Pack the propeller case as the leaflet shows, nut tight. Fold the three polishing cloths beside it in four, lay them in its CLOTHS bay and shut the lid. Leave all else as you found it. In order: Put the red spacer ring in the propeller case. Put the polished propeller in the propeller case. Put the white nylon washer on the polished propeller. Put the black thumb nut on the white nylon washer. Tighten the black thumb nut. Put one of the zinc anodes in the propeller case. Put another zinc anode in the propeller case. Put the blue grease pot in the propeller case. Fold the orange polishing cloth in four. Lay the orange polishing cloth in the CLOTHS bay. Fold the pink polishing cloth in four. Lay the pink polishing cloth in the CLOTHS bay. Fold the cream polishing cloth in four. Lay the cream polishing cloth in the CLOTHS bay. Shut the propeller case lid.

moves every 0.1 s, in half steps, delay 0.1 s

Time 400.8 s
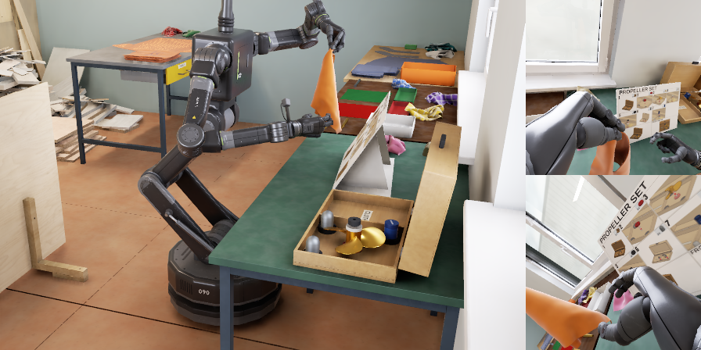C521 R555649783528500596596500472050t515514624i523580625m506579625r490540566l478539560e441659734 L570594835480571432404500528000t514457626i526451625m504448626r490457556l478458551e552597944

hold
hold
hold
hold
hold
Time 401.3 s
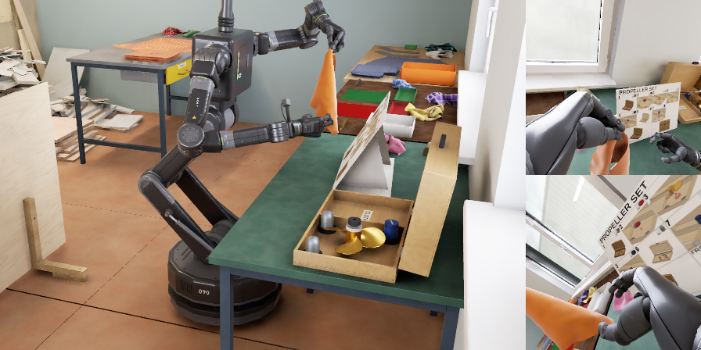C521 R555649783528500596596500472050t515514624i523580625m506579625r490540566l478539560e441659734 L570593835480571432404500528000t514457626i526451625m504448626r490457556l478458551e552597944

hold
hold
hold
hold
hold
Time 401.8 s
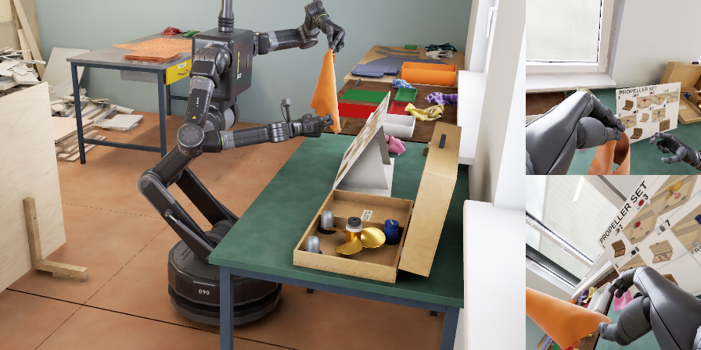C521 R555649783528500596596500472050t515514624i523580625m506579625r490540566l478539560e441659734 L570593835480571432404500528000t514457626i526451625m504448626r490457556l478458551e552597944

hold
hold
hold
hold
hold
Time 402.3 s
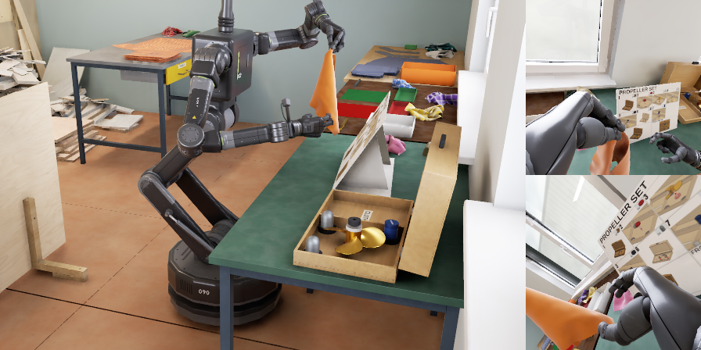C521 R555649783528500596596500472050t515514624i523580625m506579625r490540566l478539560e441659734 L570593835480571432404500528000t514457626i526451625m504448626r490457556l478458551e552597944

hold
hold
hold
hold
hold
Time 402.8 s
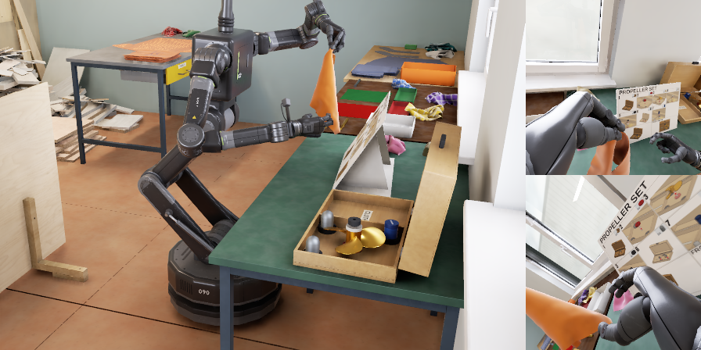C521 R555649783528500596596500472050t515514624i523580625m506579625r490540566l478539560e441659734 L570593835480571432404500528000t514457626i526451625m504448626r490457556l478458551e552597944

hold
hold
hold
hold
hold
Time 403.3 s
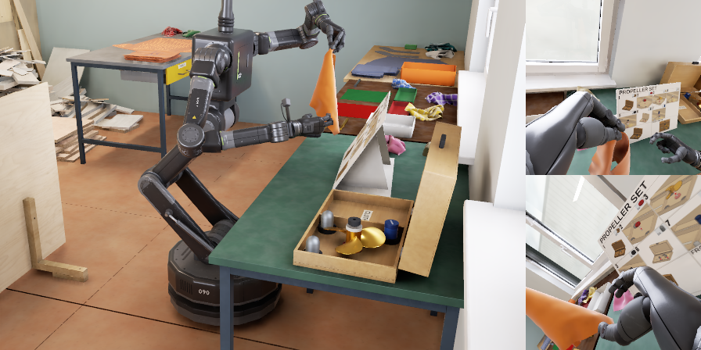C521 R555649783528500596596500472050t515514624i523580625m506579625r490540566l478539560e441659734 L570593835480571432404500528000t514457626i526451625m504448626r490457556l478458551e552597944

hold
hold
hold
hold
hold
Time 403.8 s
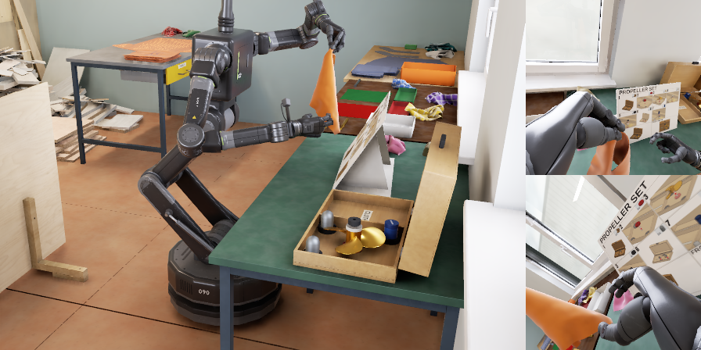C521 R555649783528500596596500472050t515514624i523580625m506579625r490540566l478539560e441659734 L570593835480571432404500528000t514457626i526451625m504448626r490457556l478458551e552597944

hold
hold
hold
hold
hold
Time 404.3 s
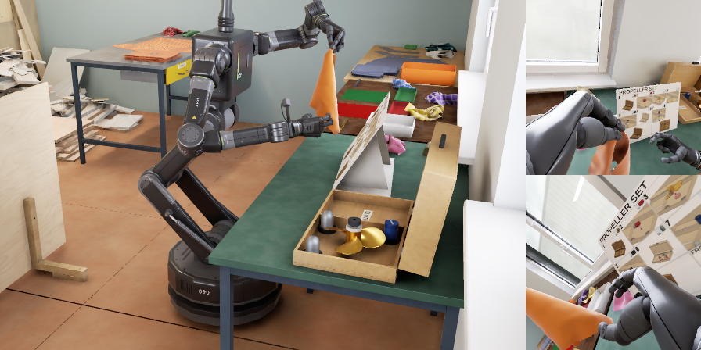C521 R555649783528500596596500472050t515514624i523580625m506579625r490540566l478539560e441659734 L570593835480571432404500528000t514457626i526451625m504448626r490457556l478458551e552597944

hold
hold
hold
hold
hold
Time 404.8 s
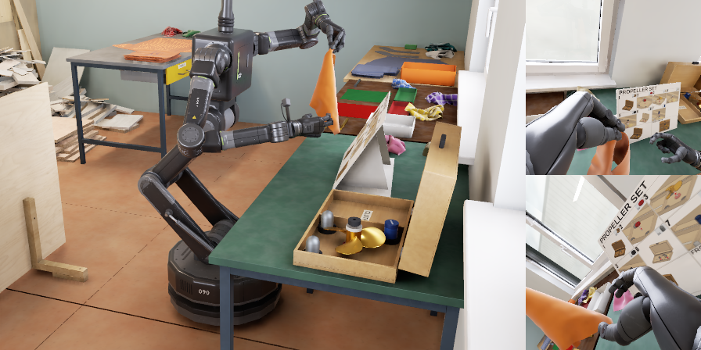C521 R555649783528500596596500472050t515514624i523580625m506579625r490540566l478539560e441659734 L570593835480571432404500528000t514457626i526451625m504448626r490457556l478458551e552597944

hold
hold
hold
hold
hold
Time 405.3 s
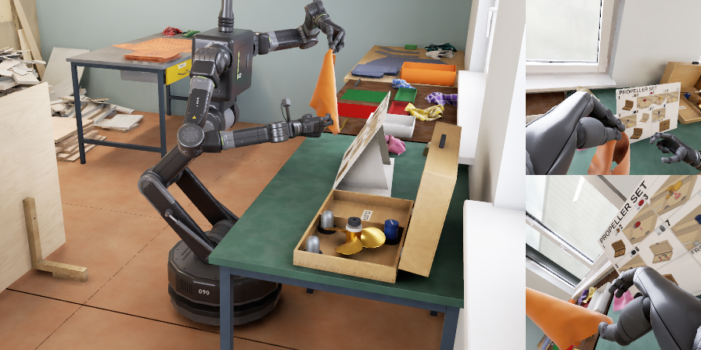C521 R555649783528500596596500472050t515514624i523580625m506579625r490540566l478539560e441659734 L570593835480571432404500528000t514457626i526451625m504448626r490457556l478458551e552597944

hold
hold
hold
hold
hold
hold
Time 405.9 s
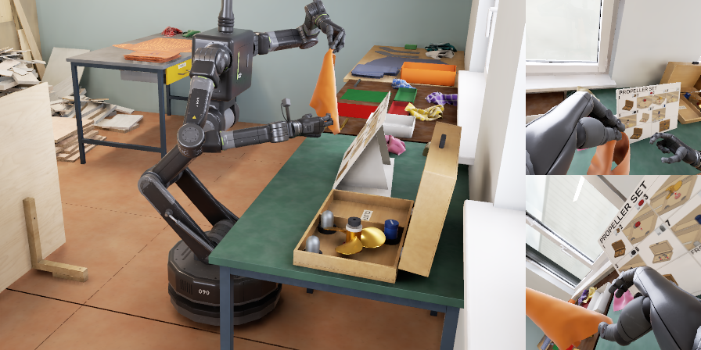C521 R555649783528500596596500472050t515514624i523580625m506579625r490540566l478539560e441659734 L570593835480571432404500528000t514457626i526451625m504448626r490457556l478458551e552597944

hold
hold
hold
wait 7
B500499500
B500496500
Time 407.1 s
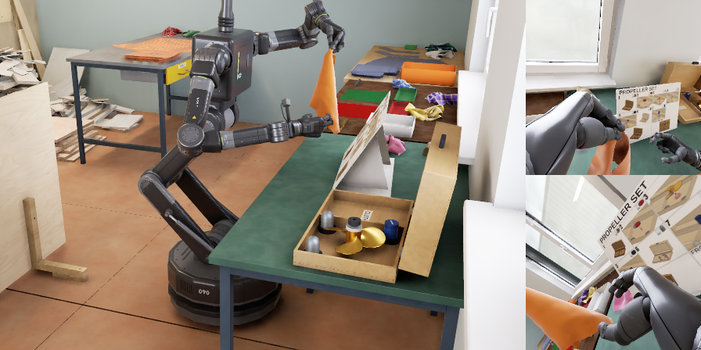C521 R555649783528500596596500472050t515514624i523580625m506579625r490540566l478539560e441659734 L570593835480571432404500528000t514457626i526451625m504448626r490457556l478458551e552597944

B499491500
B499486500
L498498494 B499481500
B499475501
B498470501
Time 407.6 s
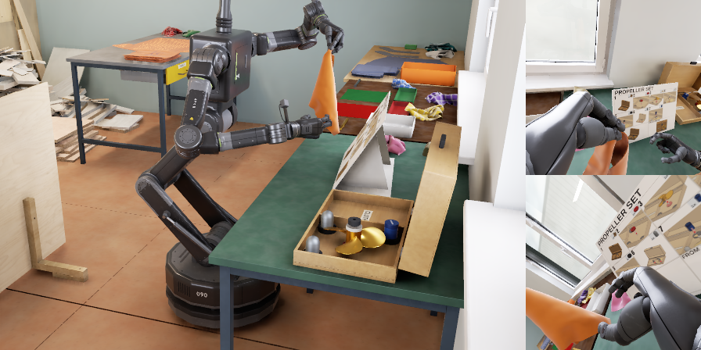C521 R553649777528500596596500472050t515514624i523580625m506579625r490540566l478539560e439659729 L568593829480570432404500528000t514457626i526451625m504447626r490457556l478458551e550597939

B498465501
B497461501
B497456501
B497452501
B497448501
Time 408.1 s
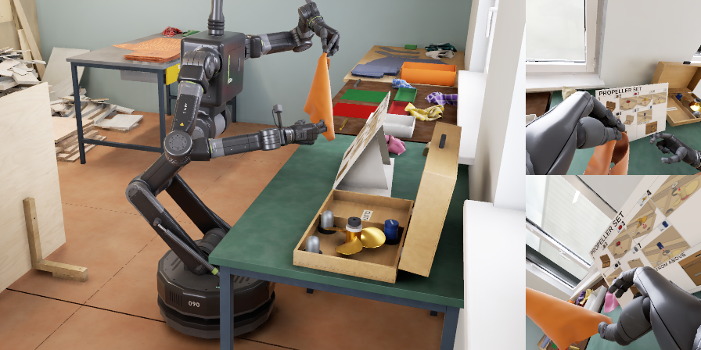C521 R546649759528500596596500472050t515514624i523580625m506579625r490540566l478539560e433659712 L561593810480571432404500528000t514457626i526451625m504448626r490457556l478458551e543597922

B497444501
B497441501
B496438501
B496435501
B496433501
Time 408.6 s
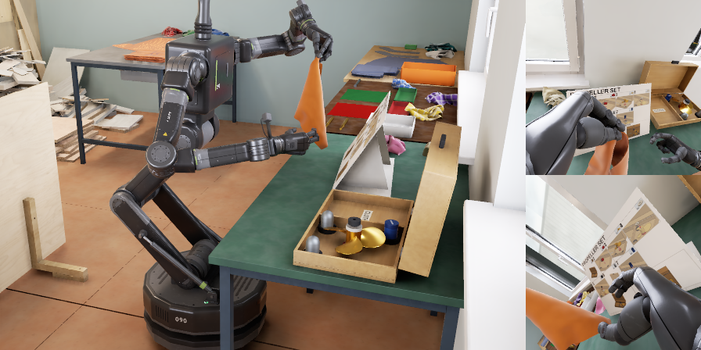C521 R536649731528500596596500472050t515514624i523580625m506579625r490540566l478539560e424659684 L551594782481571432404500527000t514457626i526451625m504448626r490457556l478458551e533597895

R500498500 B496430502
B495430502
B495428502
B496428501
B496427501
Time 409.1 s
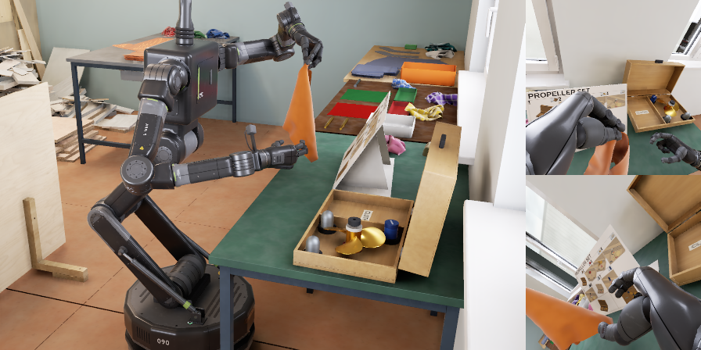C521 R524649696527500596596500473050t515514624i523580625m506579625r490540566l478539560e412659649 L538593748481571432404500527000t514457626i526451625m504448626r490457556l478458551e520597861

B495426501
B495427502
B496427502
B496428502
B496430501
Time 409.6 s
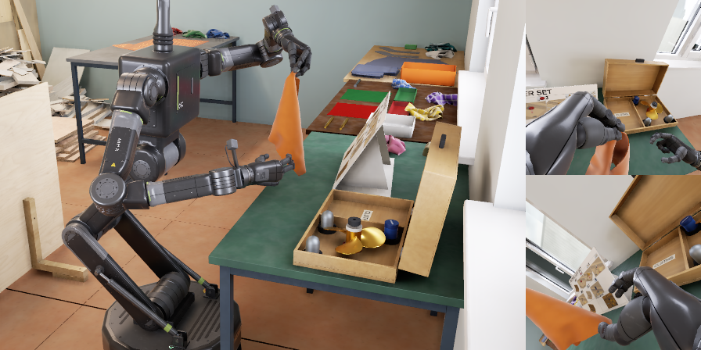C521 R512649661527500596596500473050t515514624i523580625m506579625r490540566l478539560e400659613 L526593712482571432403500526000t514457626i526451625m504448626r490457556l478458551e507597825

B496432501
B496434501
B496437501
B496441501
B496444501
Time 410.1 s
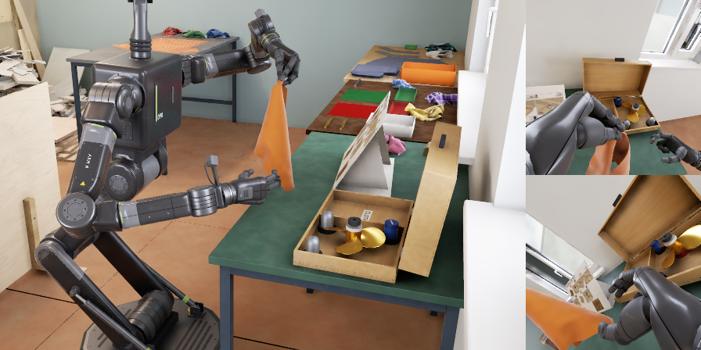C521 R501649628526500596596500474050t515514624i523580625m506579625r490540566l478539560e389659580 L515593680482571432403500526000t514457626i526451625m504448626r490457556l478458551e495597792

B497447501
B497451501
B497455501
B497459501
B498464501
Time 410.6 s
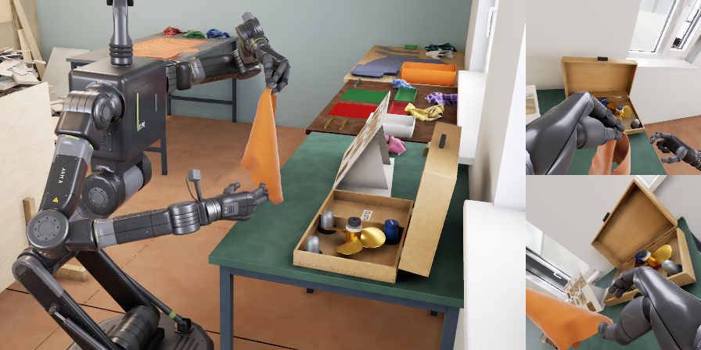C521 R493649604526500597597500474050t515514624i523580625m506579625r490540566l478539560e381659554 L506593656482571432403500525000t514457626i526451625m504447626r490457556l478458551e486597767

B498469501
B499473501
B499479501
B499484500
B499490500
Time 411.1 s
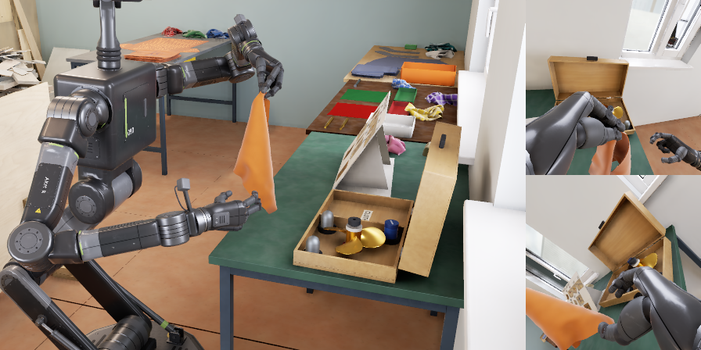C521 R488649591526500597597500474050t515514624i523580625m506579625r490540566l478539560e376659539 L502593642482571432403500525000t514457626i526451625m504447626r490457556l478458551e481597753

B500495500
hold
hold
hold
hold
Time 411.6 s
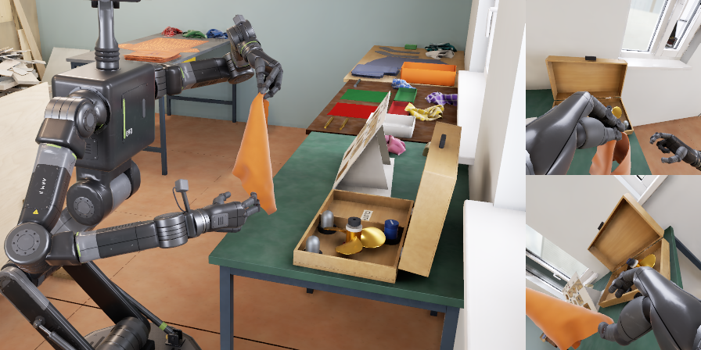C521 R488649589526500597597500474050t515514624i523580625m506579625r490540566l478539560e376659537 L501594641482571431403500525000t514457626i526451625m504447626r490457556l478458551e480597750

hold
hold
hold
hold
hold
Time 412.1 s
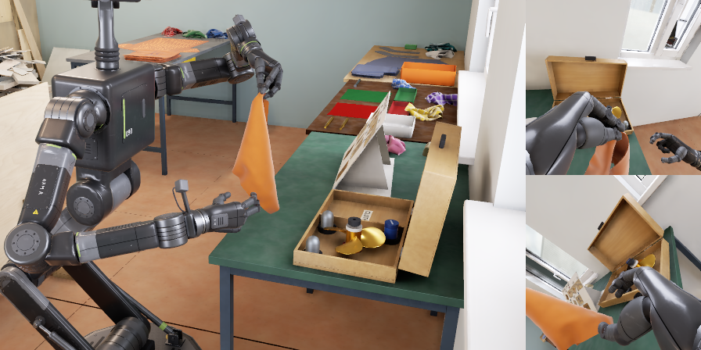C521 R488649589526500597597500474050t515514624i523580625m506579625r490540566l478539560e376659537 L501593641482571431403500525000t514457626i526451625m504447626r490457556l478458551e480597750

hold
hold
hold
hold
hold
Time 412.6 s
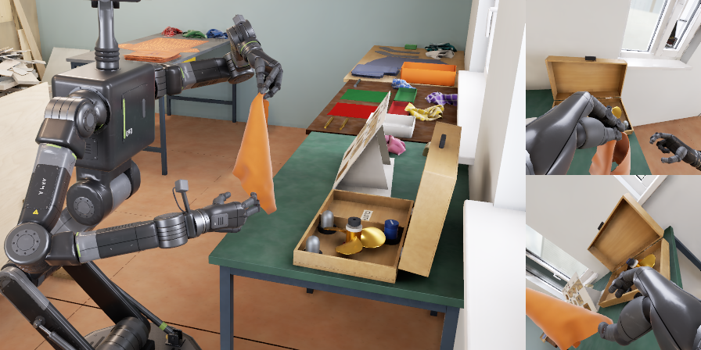C521 R488649589526500597597500474050t515514624i523580625m506579625r490540566l478539560e376659537 L501593641482571431403500525000t514457626i526451625m504447626r490457556l478458551e480597750

hold
hold
hold
hold
hold
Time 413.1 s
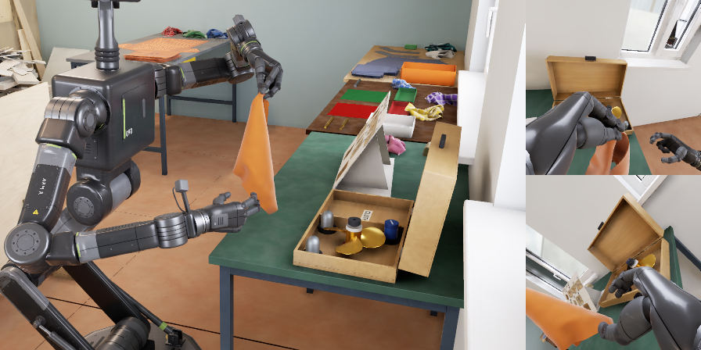C521 R488649589526500597597500474050t515514624i523580625m506579625r490540566l478539560e376659537 L501593641482571431403500525000t514457626i526451625m504447626r490457556l478458551e480597750

hold
hold
hold
hold
hold
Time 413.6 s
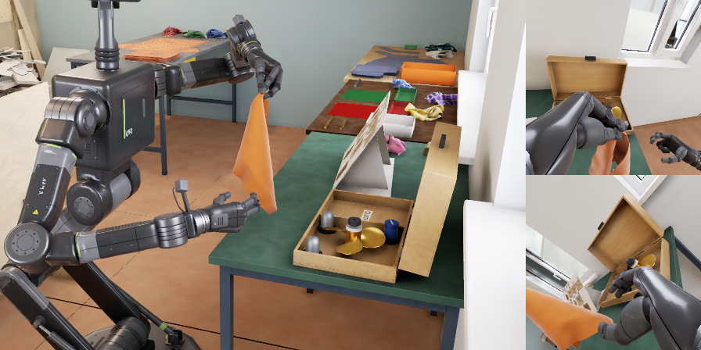C521 R488649589526500597597500474050t515514624i523580625m506579625r490540566l478539560e376659537 L501593641482571431403500525000t514457626i526451625m504447626r490457556l478458551e480597750

hold
hold
hold
hold
hold
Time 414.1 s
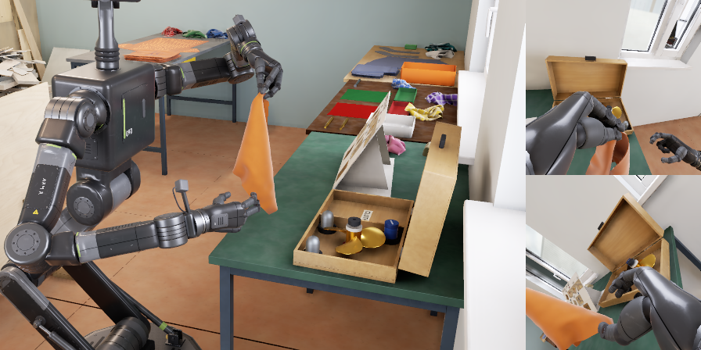C521 R488649589526500597597500474050t515514624i523580625m506579625r490540566l478539560e376659537 L501593641482571431403500525000t514457626i526451625m504447626r490457556l478458551e480597750

hold
hold
hold
hold
hold
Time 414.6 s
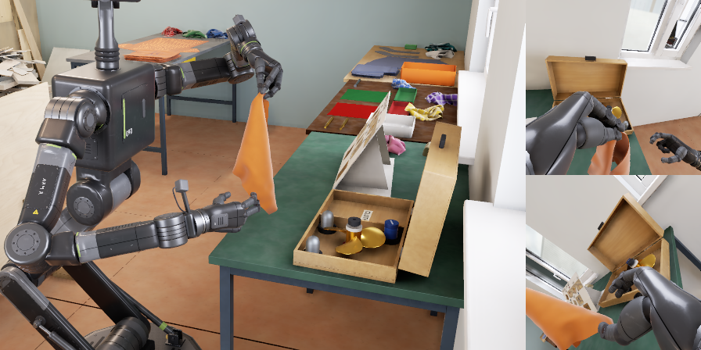C521 R488649589526500597597500474050t515514624i523580625m506579625r490540566l478539560e376659537 L501593641482571431403500525000t514457626i526451625m504447626r490457556l478458551e480597750

hold
hold
hold
hold
hold
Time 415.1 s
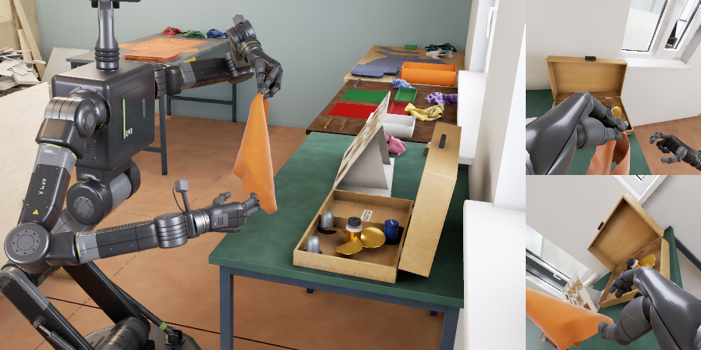C521 R488649589526500597597500474050t515514624i523580625m506579625r490540566l478539560e376659537 L501593641482571431403500525000t514457626i526451625m504447626r490457556l478458551e480597750

hold
hold
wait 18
Re500514515
Re499528530
Re499536541
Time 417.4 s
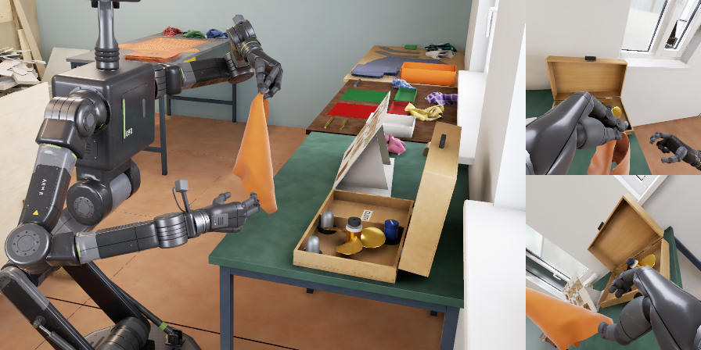C521 R488649589526500597597500474050t515514624i523580625m506579625r490540566l478539560e375660538 L501593641482571431403500525000t514457626i526451625m504447626r490457556l478458551e480597750

Rt500502500i500499500m500499500e502536544
R502488506498502501500t500506500i500493500m500493500e505528535 L504498499500498500500
R509474512496508501500i500490500m500495500e508510510 L510498492502494499500
R514456518496512501500i500495500m500495500 L518498486502488499500
R518444523495516504500t500504500i500495500m500495500 L523498482504484500500
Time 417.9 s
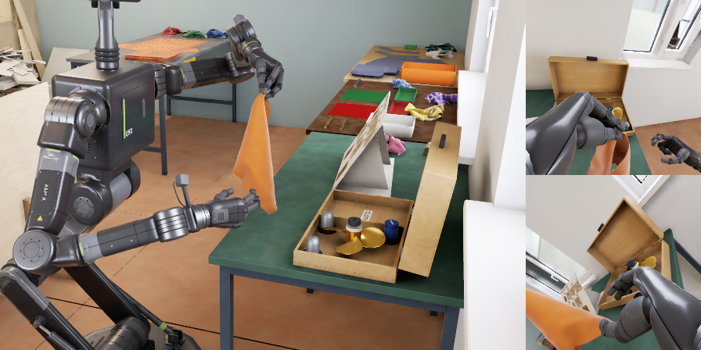C521 R489646591529502596596500471039t515519624i523572625m506574625r490540566l478539560e376667546 L503593640484571431403500523000t514457626i526451625m504447626r490457556l478458551e481597749

R520434529495518504500e532480472 L526498479504484500500
R521430531494520502500t500503500e543510511 L526498479504484499500
R521430531494520502500t500504499i500498499m500498499e557538546 L526500479504482499500
R523430530493520503500t500499500i501500500m500499500 L527498481504482499500
R523430530493522505500t500503500i500499500m500498500 L526498479502482499500
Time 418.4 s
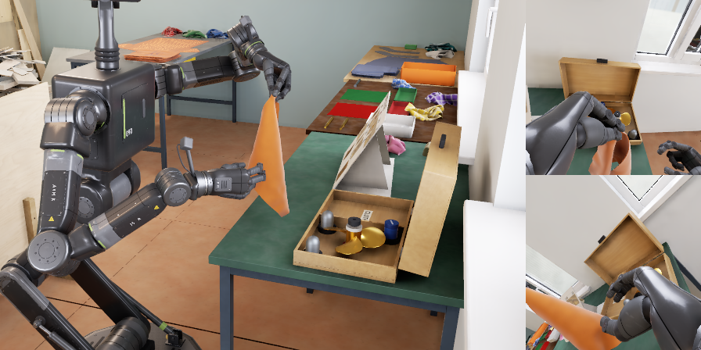C521 R495630597543507590590501457030t516524624i523568625m506569625r490540566l478539560e385666544 L510594635494573432400500508000t514457626i526451625m504448626r490457556l478458551e485594742

R522430528493522505500t500511498i499494499m500494499r500501498l500500498 L526498479502482499500
R522432528493520503500t500499500i500501500m500501500r500500499l501500500 L526498479504482500500
R522432528493520503500t500498500r500500501 L526496479504482500500
R520436529494518502500i501504501l500500501 L524498480504484499500
R517440526494516502500r500500501 L521498483504484499500
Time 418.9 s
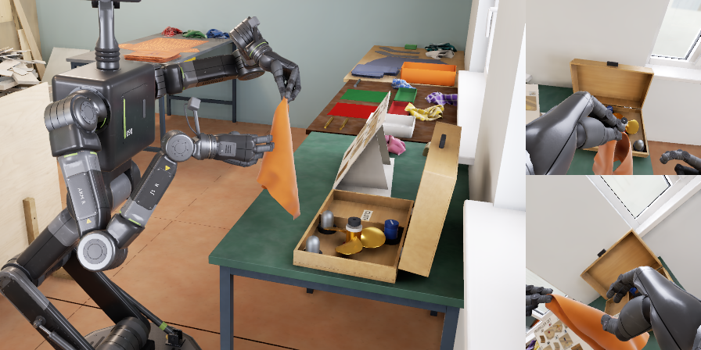C521 R501613604558514580581501441029t515525624i524569625m506569625r490540566l479539559e408671557 L517593629504575435400499493000t514457626i526451625m504448626r490457556l478458551e489591732

R513452523494514502500 L516498485502488499500
R508462516496512501500 L513496489502490499500
R504478509 L506498493
R500488504498502501500 L501496497
L497498499
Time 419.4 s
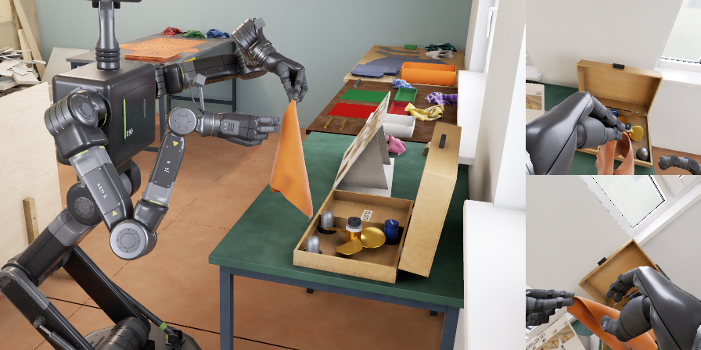C521 R504604608565517574575500434030t515524624i524569625m506569625r490540566l478539560e425666564 L521594627510577437401500485000t514457626i526451625m504448626r490457556l478458551e491589726

hold
hold
hold
hold
L496496500
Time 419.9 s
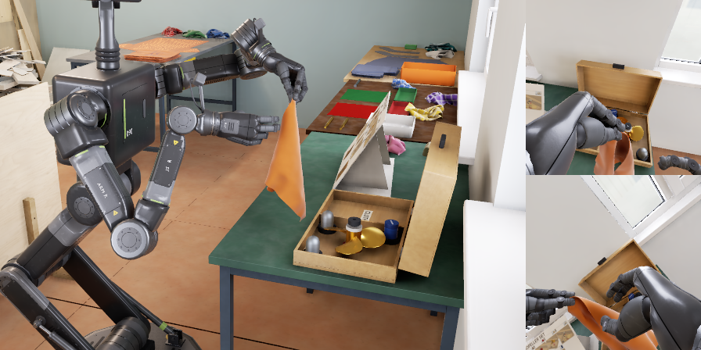C521 R504604608565518574575500434030t515524624i524569625m506569625r490540566l478539560e426666564 L521594627510577437401500485000t514457626i526451625m504448626r490457556l478458551e491589726

R496498500
hold
L496498501
hold
hold
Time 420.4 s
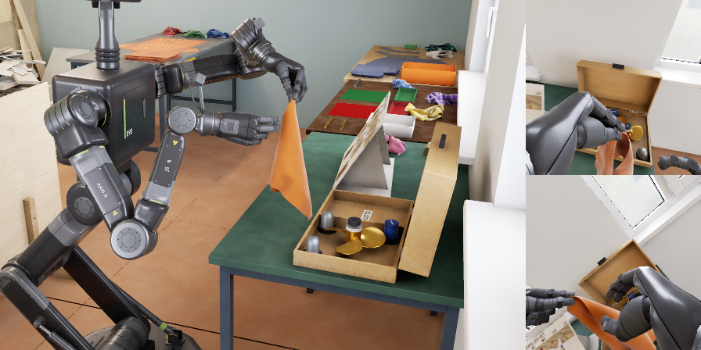C521 R504604608565518574575500434030t515524624i524569625m506569625r490540566l478539560e426666564 L521593627510577437401500485000t514457626i526451625m504448626r490457556l478458551e491589726

hold
hold
hold
hold
hold
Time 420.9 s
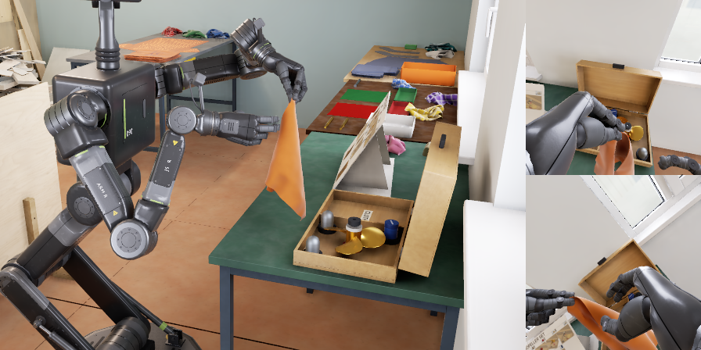C521 R504604608565518574575500434030t515524624i524569625m506569625r490540566l478539560e426666564 L521594627510577436401500485000t514457626i526451625m504448626r490457556l478458551e491589726

hold
hold
hold
hold
hold
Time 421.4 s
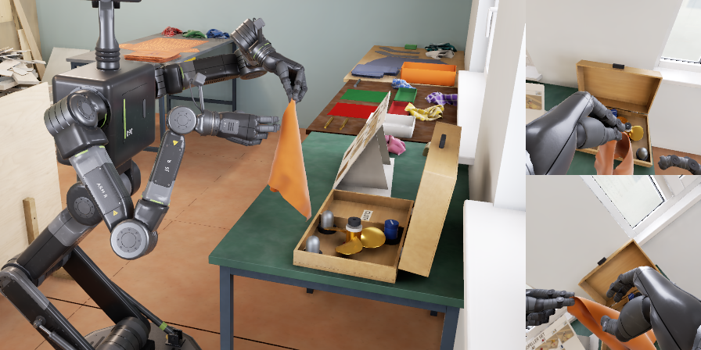C521 R504604608565518574575500434030t515524624i524569625m506569625r490540566l478539560e426666564 L521594627510577436401500485000t514457626i526451625m504448626r490457556l478458551e491589726

hold
hold
hold
hold
hold
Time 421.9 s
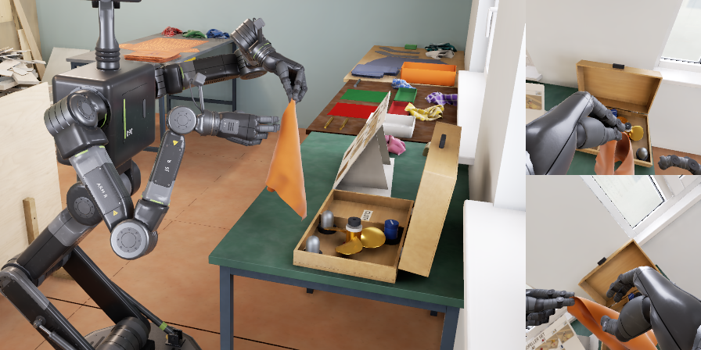C521 R504604608565518574575500434030t515524624i524569625m506569625r490540566l478539560e426666564 L521594627510577436401500485000t514457626i526451625m504448626r490457556l478458551e491589726

hold
hold
hold
hold
hold
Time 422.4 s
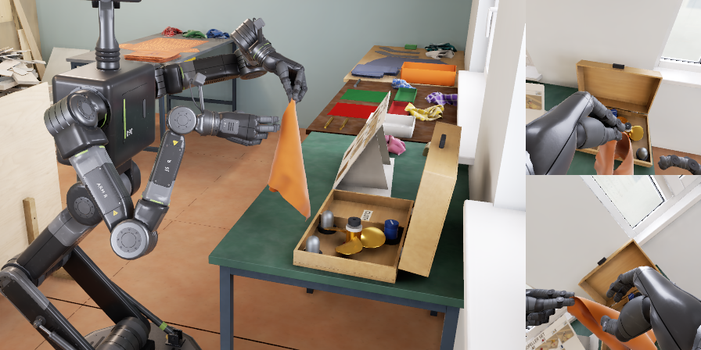C521 R504604608565518574575500434030t515524624i524569625m506569625r490540566l478539560e426666564 L521594627510577436401500485000t514457626i526451625m504448626r490457556l478458551e491589726

hold
hold
hold
hold
hold
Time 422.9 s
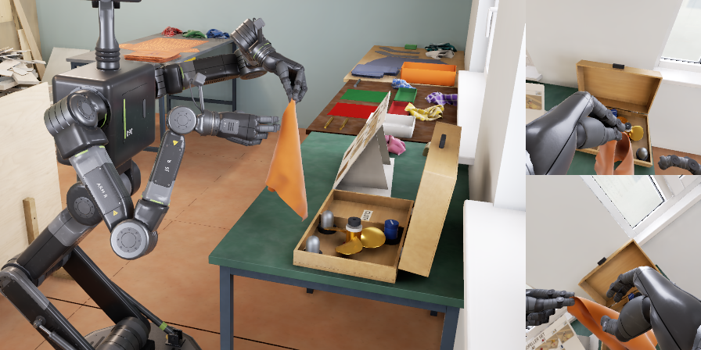C521 R504604608565518574575500434030t515524624i524569625m506569625r490540566l478539560e426666564 L521594627510577436401500485000t514457626i526451625m504448626r490457556l478458551e491589726

hold
hold
hold
hold
hold
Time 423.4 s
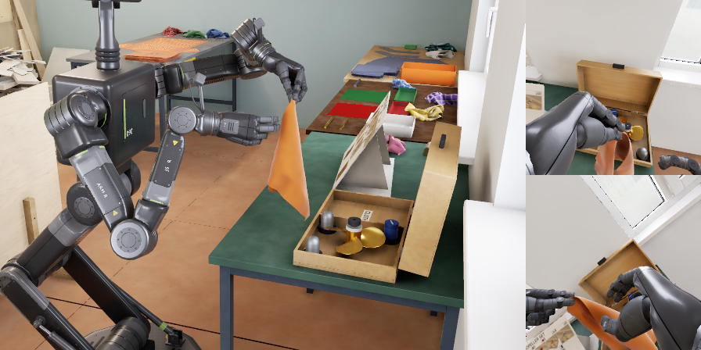C521 R504604608565518574575500434030t515524624i524569625m506569625r490540566l478539560e426666564 L521594627510577436401500485000t514457626i526451625m504448626r490457556l478458551e491589726

hold
R504496505500506500500t500504501i500495500m500496501 L498496501500494500500
R508496510500510500500 L501496504500490500500
R514494518500516500500m500495500e523490515 L506498504500484500500
R519494521500520500500t500505499i499497499m500497499e530482505 L509500507500480500500
R522492523500524500500t500502500i500499500e536476505 L509498507500478500500
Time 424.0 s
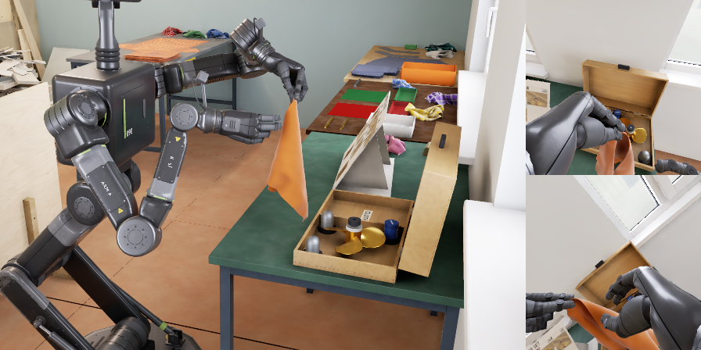C521 R507604610571518569570500428022t515528625i524564625m506565626r490540566l478539560e428665567 L522593627515577437403500477000t514457626i526451625m504448626r490457556l478458551e492588725

R521494522500524500500e538474509 L507498508500478500500
R520492522500524500500i500501500e540470508 L507496508500480500500
R520494522500522500500e540470510 L507498506500480500500
R520492522500520500500e540472514 L509498505500480500500
R518494519500518500500e534476516 L508498503502482499500
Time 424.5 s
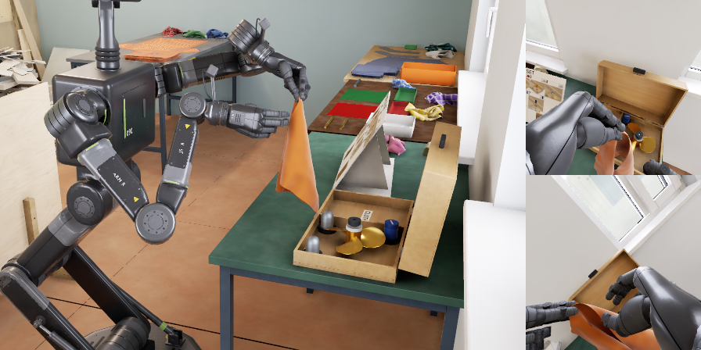C521 R513603615583518553554500416019t515530625i524564625m506564625r490540566l478539560e438658568 L525594629525577441408500460000t514457626i526451625m504448626r490457556l478458551e492586721

R512494515500516500500e527478513 L506496504502486499500
R507496512500512500500e520480507 L501496502500490500500
Re512488502 L499498503
hold
hold
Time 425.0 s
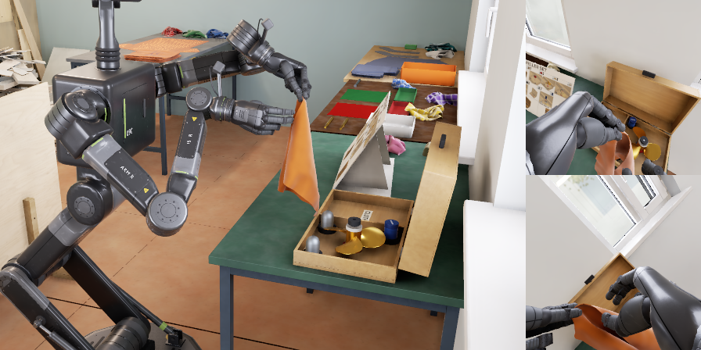C521 R516602618588517544545500411020t515530625i524564625m506564625r490540566l478539560e444653571 L527594630531577444412500452000t514457626i526451625m504448626r490457556l478458551e492584718

hold
hold
hold
hold
hold
hold
